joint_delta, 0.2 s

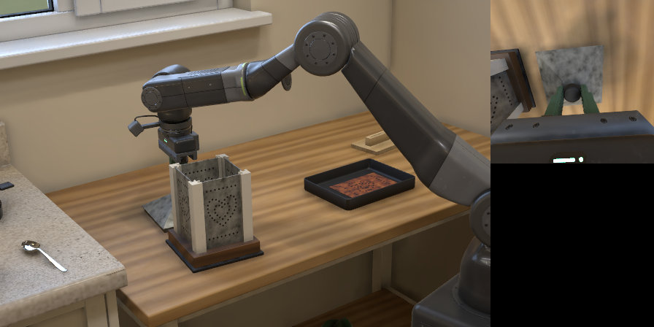R joints -24 56 45 0 79 -46, 702 213 891, 0 0 -100, 94 -35 0, 29. Torso joints 367. Base. Camera -495 1210 1533, 66 -66 -36, -72 -70 -4

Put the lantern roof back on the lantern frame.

R500497497499506500472 B500500500
